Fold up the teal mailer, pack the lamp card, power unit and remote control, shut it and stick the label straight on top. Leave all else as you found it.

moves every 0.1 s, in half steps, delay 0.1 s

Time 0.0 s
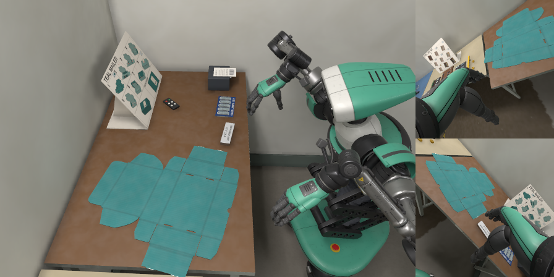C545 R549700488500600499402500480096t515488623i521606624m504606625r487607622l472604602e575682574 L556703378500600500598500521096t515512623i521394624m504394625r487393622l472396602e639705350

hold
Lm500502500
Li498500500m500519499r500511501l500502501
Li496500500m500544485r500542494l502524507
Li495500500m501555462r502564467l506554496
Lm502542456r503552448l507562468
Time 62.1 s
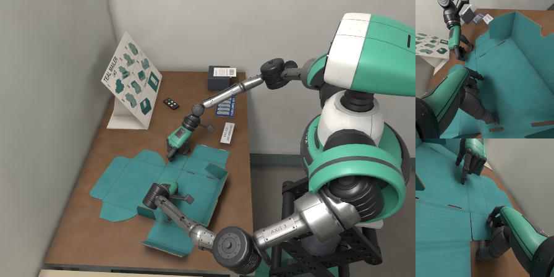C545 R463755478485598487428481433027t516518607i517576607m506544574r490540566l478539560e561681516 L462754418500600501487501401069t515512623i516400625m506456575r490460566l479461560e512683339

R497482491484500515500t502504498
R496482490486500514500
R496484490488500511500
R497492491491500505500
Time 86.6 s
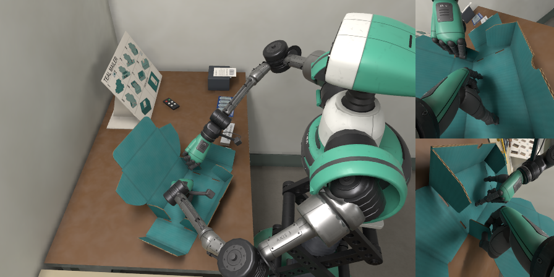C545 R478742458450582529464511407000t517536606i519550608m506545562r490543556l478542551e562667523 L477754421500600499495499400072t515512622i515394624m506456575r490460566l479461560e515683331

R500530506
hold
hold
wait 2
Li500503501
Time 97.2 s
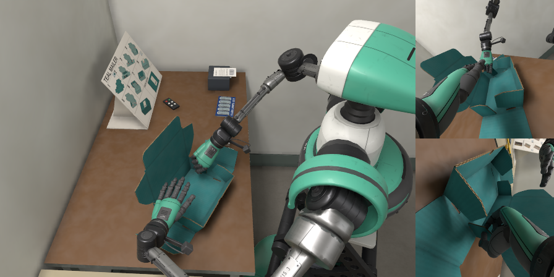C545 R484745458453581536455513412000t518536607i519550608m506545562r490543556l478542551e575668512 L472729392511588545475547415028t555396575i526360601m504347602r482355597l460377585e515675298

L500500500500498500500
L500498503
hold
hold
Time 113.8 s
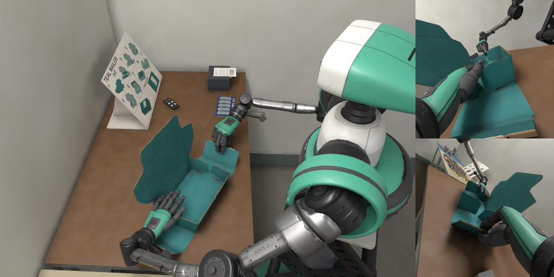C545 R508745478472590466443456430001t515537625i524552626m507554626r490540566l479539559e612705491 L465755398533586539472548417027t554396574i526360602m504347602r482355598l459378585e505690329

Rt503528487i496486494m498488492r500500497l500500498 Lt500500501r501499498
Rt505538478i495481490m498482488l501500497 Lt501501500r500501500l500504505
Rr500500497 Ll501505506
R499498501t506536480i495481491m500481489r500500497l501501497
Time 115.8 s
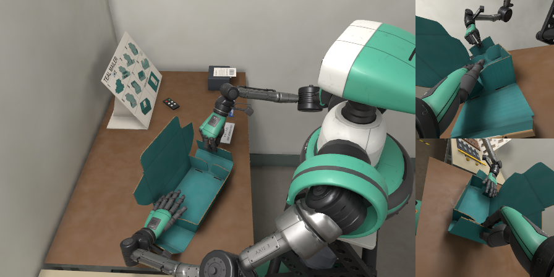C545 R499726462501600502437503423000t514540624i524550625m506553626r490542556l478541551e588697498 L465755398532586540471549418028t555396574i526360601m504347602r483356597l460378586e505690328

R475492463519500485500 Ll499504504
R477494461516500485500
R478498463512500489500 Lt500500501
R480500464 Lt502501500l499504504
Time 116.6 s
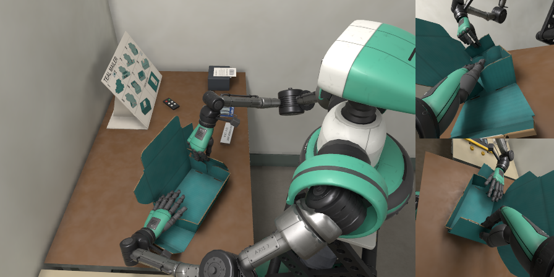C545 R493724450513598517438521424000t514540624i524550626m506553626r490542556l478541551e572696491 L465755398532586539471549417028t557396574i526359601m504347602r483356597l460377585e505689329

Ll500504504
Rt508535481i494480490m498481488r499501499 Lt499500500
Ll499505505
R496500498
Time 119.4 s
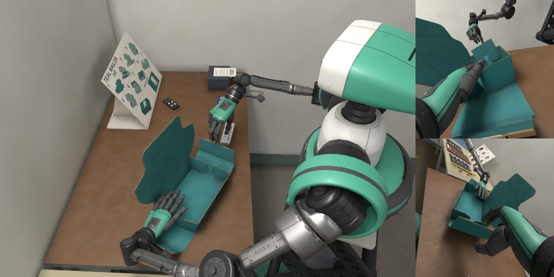C545 R507720475485597483435477427057t515511625i524582625m507583626r490540566l478539559e609695503 L465755398532586540471549418028t556396574i526359600m504347602r483356597l460377585e505689328

R508504514494508506500 Li500501500l499504504
R510506513493508507500 Li501498497l499504504
R510506513491508505500 Li501497496l498506506
R508508514491508505500
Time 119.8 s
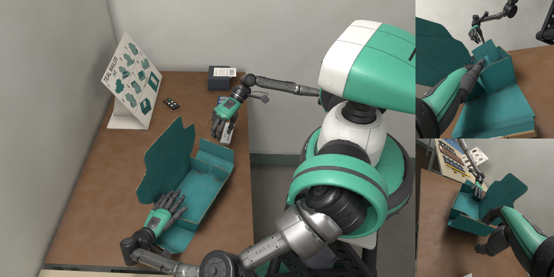C545 R510721478479596479433471432057t515511625i524583625m507583626r490540566l478539559e615695501 L465754398532586540471549418028t556396574i526360602m504347602r483356597l461376585e505689328

R507510513494508506500 Ll497506506
R503518509497506503500
R499528501 Li500497496l497504504
R496538498 Ll497504503
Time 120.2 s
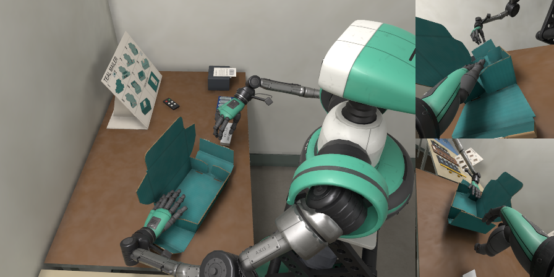C545 R511724479476594478431467436057t515511625i524583625m507583626r490540566l478539559e619696499 L465754398531586540471549418028t556396574i527360601m504347602r483356597l461378586e505689328

R494546497503500497500
R494542497 Ll497504503
Ll497504502
R497508500500500497500 Ll496504502
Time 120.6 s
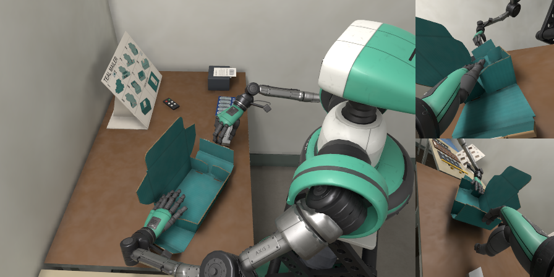C545 R511731479477595479431468435057t515511625i524583625m507583626r490540566l478539559e619698498 L465754398531586540470549418028t556396574i526359601m504347602r483356597l461378586e505689328

Lt499500500l496504502
Ll496503501
R490502493497500503500 Ll497502500
R479506476493498510500 Ll497502500
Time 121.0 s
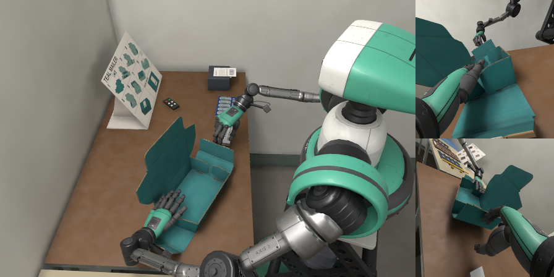C545 R511732478477595478430468436057t515511625i524583625m507583626r490540566l478539559e618698498 L465754398531586540470549418028t555396574i526359601m504347602r483356597l460377585e505689328

R471512461487496512500 Ll497501499
R467514454486494514500 Ll497502500
R467514454486494514500 Li500501500l497501499
R468510453487494512500 Li500497496l498501499
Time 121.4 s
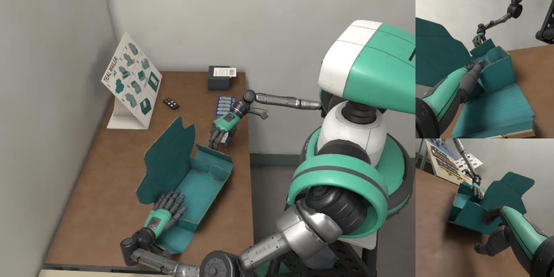C545 R505734469469590468437456437057t515511625i524582625m507583626r490540566l478539559e615704492 L465754398532586540471549418028t555396574i526360601m504347602r483356597l459375583e505689328

R470508451490494510500 Ll498501498
R469504450493496507500i500501500 Ll498501499
R469504450494496506500 Lt499499500l498501499
R470504451496496504500 Lt501500500r500499500l500501500
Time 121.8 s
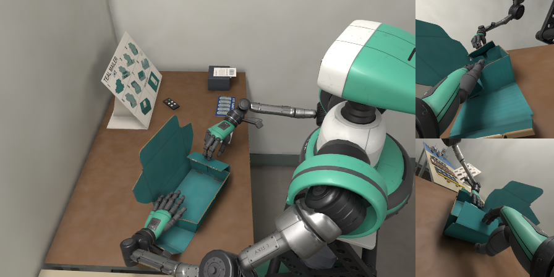C545 R498735459465586462442448437057t515510625i524583625m507583626r490540566l478539559e609708487 L465755398533586539472548417028t554396574i526359601m504347602r483355596l458374579e505690329

R474504456 L504510499496500496500r500499500l500502502
R480500464499498501500 Li500501500
R485498476497498503500 Li501497496r499503504l500502503
Rt500501500 Lr499503504l501502503
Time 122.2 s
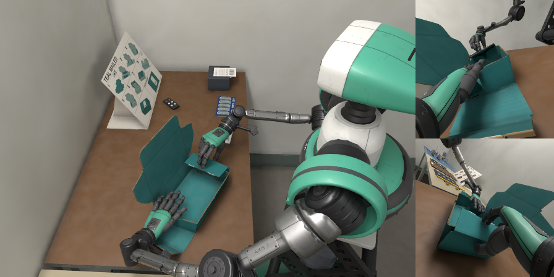C545 R494735452464584460444446437059t515509624i524583625m507583626r490540566l478539559e605710484 L466755398534586538472548417027t555396574i526361603m504347602r483352594l458375580e505690329

L503510500l501502504
Rt500502500 Ll501502504
Rm499499500 Li500501500r499502502l500503504
Li500497496l500503504
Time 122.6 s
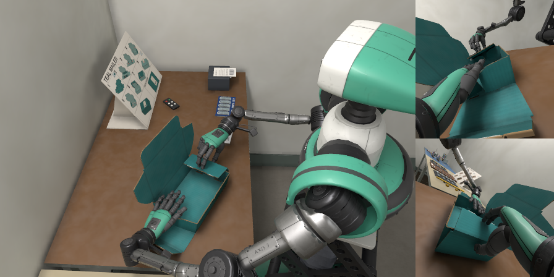C545 R494735451464584459444446437059t515509624i524583625m507584626r490540566l478539559e605710484 L466755398533586539472548417028t555396574i527360601m504347602r483354597l460376582e505690329

Rt500503500 L503514503496498498500r499502502l500503504
Rm500499499 L503518509497498503500r499503503l500503504
L503520511498496507500
L504524513500496508500l500504505
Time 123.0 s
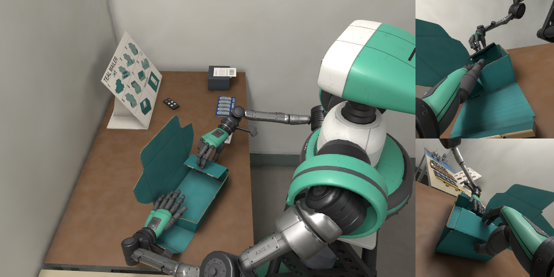C545 R494735451464584459444446437058t515510624i524583625m506583625r490540566l478539559e605710484 L465756399528587540471547417028t555396574i526359600m504347602r482357599l460377583e506690327

Rm500499500 L507524510500498506500i500501500l500504505
Lt501501501i500497496
Lt502502501r500500501l500503504
Rt500503499 L510522502t503502501r501500500l500503504
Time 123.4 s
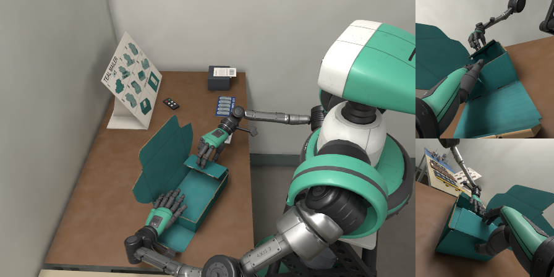C545 R494735451464584459444446437058t515510624i524583625m506583625r490540566l478539559e605710484 L464756401524588541470547417027t553395574i526360601m504347602r482356599l460378585e506690326

Lr500500499l500504505
Lt505502501i500501500r500501501l500503504
Rt500503500 Lt502501501r500499499l501503504
Rm501500501 Lt503502501i501497496l501503503
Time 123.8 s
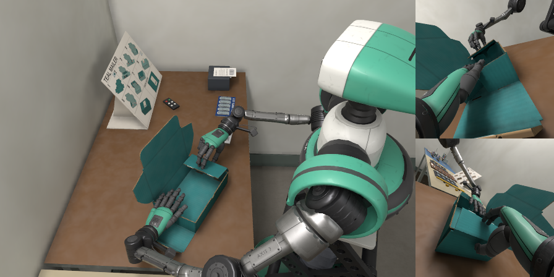C545 R494735451464584459444446437057t515511624i524583625m506583625r490540566l478539559e605710484 L464756401524588541470547417027t556396575i526362603m504347602r482356598l460377585e506690326

Ll501503504
Rt500502501
hold
L510524499
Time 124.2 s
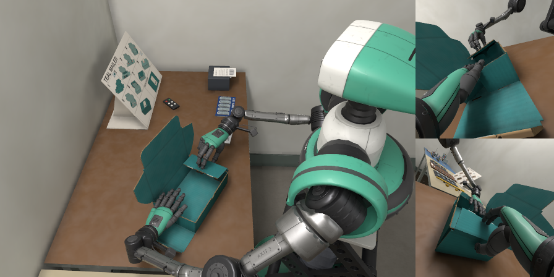C545 R494735451464584459444446437057t515511625i524583625m507583626r490540566l478539559e605710484 L464756401524588541470547417028t554396575i527360601m504347602r482356598l461376584e506690326

L511526500496504490500i500497496
L513526499495504489500t504501500l500505505
Rt500501500m499499499 L513528499496506487500
L513528499495506486500l499505505
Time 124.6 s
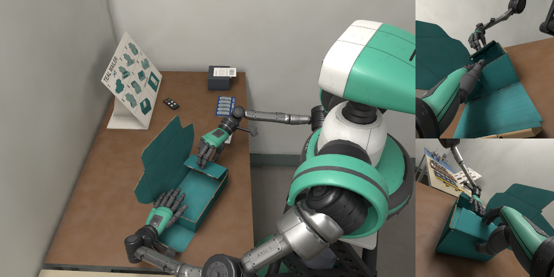C545 R494735451464584459444446437056t515512625i524583625m507583626r490540566l478539559e605710484 L465756400526588540470547417028t556396574i526359601m504347602r482356598l461377585e506690327

L513528502495506486500
L513528502495506486500t502501500l499504505
Rt500500499 Li500501500
Lt501501500i500497496l499505506
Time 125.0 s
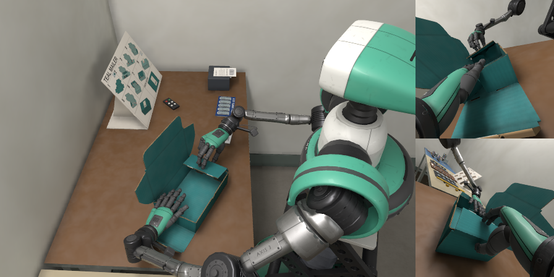C545 R494735451464584459444446437057t514511625i524583625m506582625r490540566l478539559e605710484 L466756401527588539470546417028t557396574i526360601m504347602r482355598l460376584e506690328

hold
Lt501501501
R492504497506496494500t501506500i500495500m500495500 Lt501500501
R486506491516492488500t501511500i500489500m500490500 L510530502496506487500l498506506
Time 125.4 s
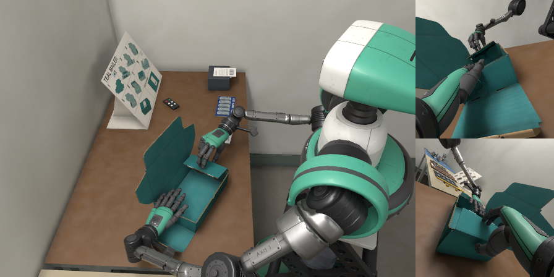C545 R494735451465585460444447436056t514511624i524582625m506582625r490540566l478539559e604710484 L466755401527588539470547417028t556396574i526359601m504347602r482355598l460376584e506690328

R485508490524488479500t501500500i500488500m500489500 Lt501501501i500501500l498506507
R485510490530488477500i500488500m500489500 Lt502501500i501497496
R486514491530488477500i500488500m500489500 Lt501500500
R490516493530490477500i500488500m500489500 Ll499506506
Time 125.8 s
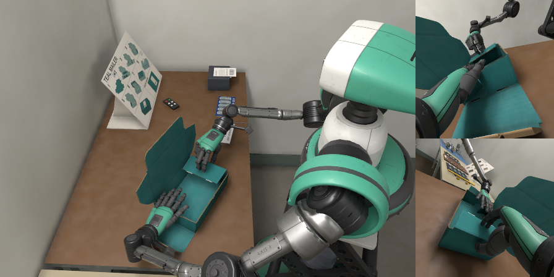C545 R493737449481595475444469423042t515511624i524567625m506569625r490540566l478539559e594706489 L466755401527588540470547417028t557397575i526360601m504347602r482355598l459375583e506690328

R493518496533490477500t500502500i500494500m501497500 Ll499507507
R494520497534492478500t500510500i499501499m500501499r500500499l501500499 Lt501500500i500501500l499507508
R496520498530494479500r500501498 Lt499500500i500497496
R497518500524494482500t500510500i500498499m500498499l500500498 Ll499507507
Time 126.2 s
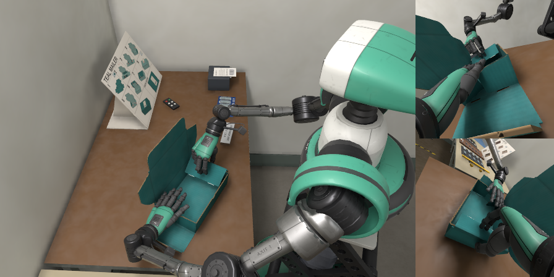C545 R493740449497600497445496416033t515517624i523563625m506566624r490540565l479539559e585703490 L466755401527587540469548418028t558397574i526361603m504347602r482355598l460377585e506690328

R496514501520494486500 L507532499l499506506
R497512503516496490500i500495500m500496500r500500499l500500499 Lt495498500l498505505
R498510504511498492500t500507499i499495499m500496500 Lt497499500l498505504
R498510504509498495500t500507499i499495499m500496500r500500499 Lt499500500i500501500
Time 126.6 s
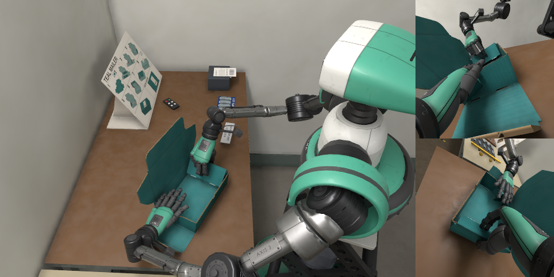C545 R494742450505600508448510415026t515521624i523560625m506563624r490541564l478539557e580701490 L466756401527588539469547417027t553395574i526359600m504347602r482355598l460378586e506690328

R498510507t501508499i499494498m500495499r500500499l501500499 Lt502501500i500497496
R498508507i500494499 Lt502501500l499506505
R500506508499500499500r500500499 Lt502501500
R501506510497500500500 Lt502501500l500505505
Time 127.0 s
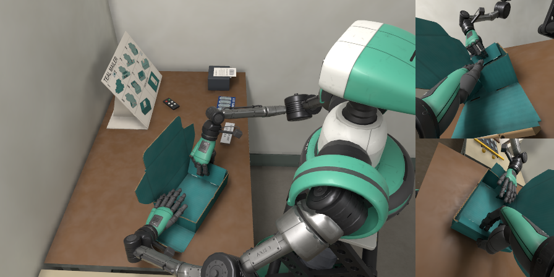C545 R494742450506599510449512415022t515524624i524560625m506562625r490540563l479539556e580701490 L465756400527588539470546417027t552395574i526359600m504347602r482355598l460381587e506690328

R503506511i499494498 Li500501500l500503504
R503506511496500501500 Lt503501501i501498497
R501508513496500501500t500502500i499495498m500497499 Lt504501501i501497496l500503504
R501508513494500503500t500501500
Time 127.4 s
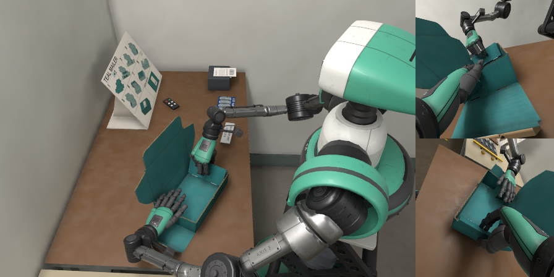C545 R494742451504600507449508415021t515526624i524561626m506563625r490540562l479539556e582701491 L465756400527588539470547417027t555396574i526360602m504347602r482355598l460378586e506690328

R503506514494500503500i499494498 Lt503501500
R503506514494500503500t500501500i499495499 Lt503501500
R501506513496500501500t500503499 Ll499505506
Rt500502500 Lt501501500
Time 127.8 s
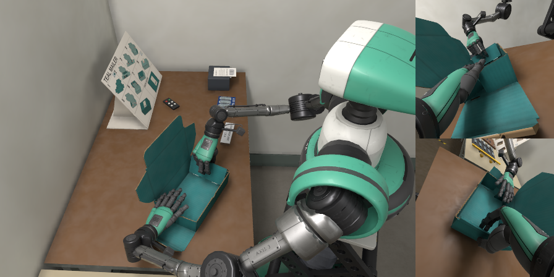C545 R495743452501600504449504414020t515527624i524561626m507563625r490540562l479539556e584702491 L466756401528587539470547417028t557396574i527360601m504347602r482355598l461377585e505690329

Lt502501500
Lt501500500l498505506
Lt501500501
R497506506
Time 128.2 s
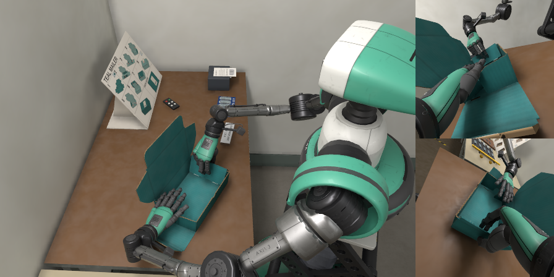C545 R495743452502600503449504414020t515527624i524562626m507563625r490540562l479539556e584702492 L466755401528587540469548418029t558397574i527359601m504347602r482355598l460375583e505690329

R496506504504500496500 Lt500501501l498506506
R493506501506500494500 Lt501500501l498506507
R493506501509500495500 Ll498506506
R492508500507502496500i500496499 Ll498507507
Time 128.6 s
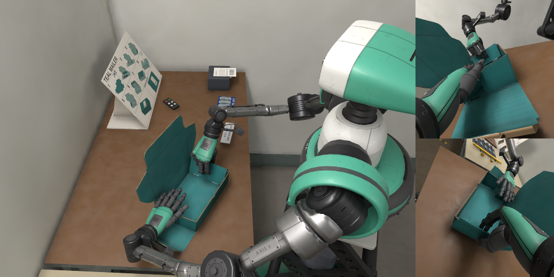C545 R495743452504600507449508414019t515526624i523560626m506561625r490540562l479539556e582701491 L466756401528587540469548418029t558397575i527359601m504347602r482355598l460375583e505690329

R492508500507502496500t500503499 Lt496498500l498507508
R492508500507500496500t500504499 Lt493497500i500501500l498507507
Rt500506498 Lt498499500i500497496
R494506503t500508498 Lt497499500
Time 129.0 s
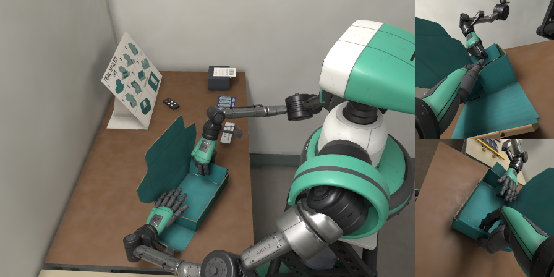C545 R495743452506599511449513415019t516525624i524559625m506560624r490540562l479539556e580701490 L466756401528587540469547418026t553395575i526361603m504347602r482355598l460378586e505690329

Rt500512497i499495499m500495499 Lt501500500l499506507
Rt500513497i499494499 Lt503501500l499506507
Rt500514497m500494499r500501499l500500499 Ll499506506
Rt501515496i499493498m499494498 Lt499500500i500501500
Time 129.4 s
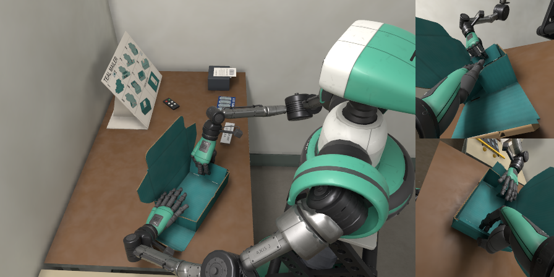C545 R495743452506599511449513415017t516526624i524558626m507559625r490541562l479540556e580701490 L466755401528587540468548418028t556396575i526359601m504347602r482355598l460377585e505690329

R493506501 Lt499500500i500497496l499506506
R492504500t501517495i498492497m499494497r500500499 Lt501500500l499505506
R493504498
R492504497t501520494m500493497r500500499l500501499 Lt503501500l499506506
